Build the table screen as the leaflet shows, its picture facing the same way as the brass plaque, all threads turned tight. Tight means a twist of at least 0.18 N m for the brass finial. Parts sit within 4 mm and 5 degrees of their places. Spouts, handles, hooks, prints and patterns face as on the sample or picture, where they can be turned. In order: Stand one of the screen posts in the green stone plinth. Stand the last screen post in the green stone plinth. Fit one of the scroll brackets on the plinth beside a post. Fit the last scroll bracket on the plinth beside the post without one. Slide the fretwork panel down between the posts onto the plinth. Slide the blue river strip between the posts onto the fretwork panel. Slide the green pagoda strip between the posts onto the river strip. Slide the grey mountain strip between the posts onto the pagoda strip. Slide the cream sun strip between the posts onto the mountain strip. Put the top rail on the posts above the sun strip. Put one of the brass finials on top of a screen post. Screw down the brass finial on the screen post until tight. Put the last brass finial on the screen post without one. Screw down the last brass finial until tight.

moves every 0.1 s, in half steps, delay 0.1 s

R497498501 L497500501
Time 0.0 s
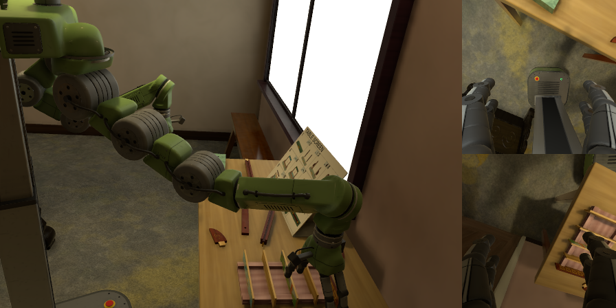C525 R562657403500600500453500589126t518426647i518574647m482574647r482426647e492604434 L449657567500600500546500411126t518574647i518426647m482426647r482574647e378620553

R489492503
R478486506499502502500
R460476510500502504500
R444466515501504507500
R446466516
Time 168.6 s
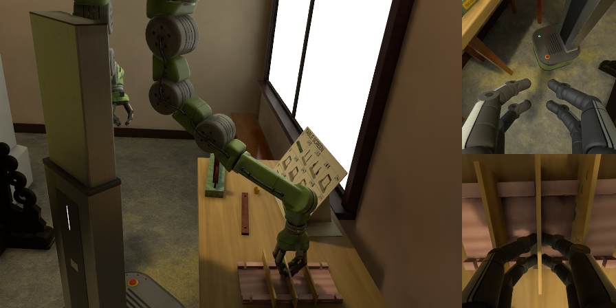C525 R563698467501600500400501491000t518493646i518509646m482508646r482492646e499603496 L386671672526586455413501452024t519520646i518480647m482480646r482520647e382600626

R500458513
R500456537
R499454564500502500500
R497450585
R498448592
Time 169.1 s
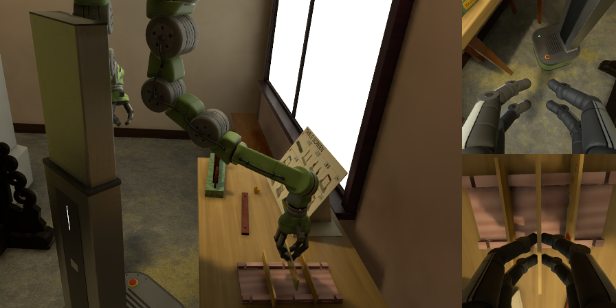C525 R563687475501600499400501492000t518493646i518509646m482508646r482492646e494601501 L386671671526586455413501452024t519520646i518480647m482480646r482520647e382600626

R497446594502502501500
R496448596
R493448596
R491448595
R492448594502502501500
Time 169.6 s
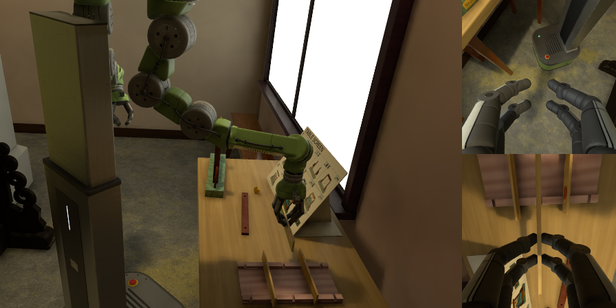C525 R562673500501600499400501493000t518493646i518509646m482508646r482492646e486598509 L386671672526585455413501452024t519520646i518480647m482480646r482520647e382600626

R491448595
R488450596502502501500
R487450595502502501500
R484450596
R482450595502502501500e504496518
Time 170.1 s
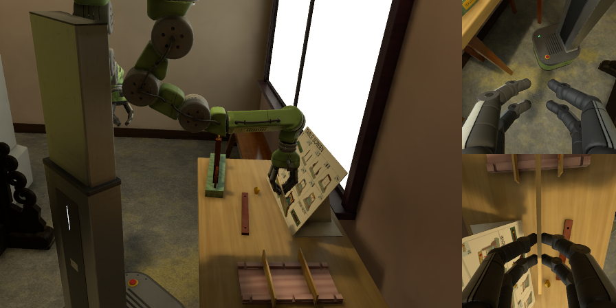C525 R559660525501600499400501495000t518493646i518509646m482508646r482492646e482595514 L386671672526585455413501452024t519520646i518480647m482480646r482520647e382600626

R480450594e507504520
R480452594502502501500e511500522
R478452595
R473454595502502501500
R469456595502502501500
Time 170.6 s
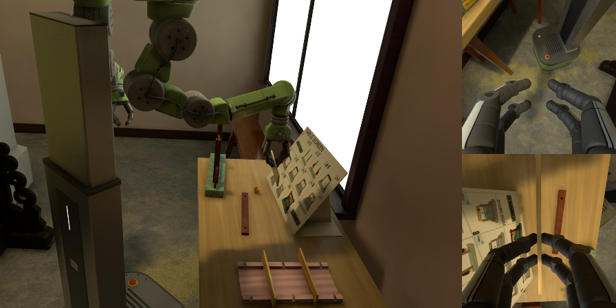C525 R553647551501600499400501497000t518493646i518509646m482508646r482492646e483594520 L386671672526585455413501452024t519520646i518480647m482480646r482520647e382600626

R467458594
R463460594502502501500
R459462592
R455464591502502501500
R453468590
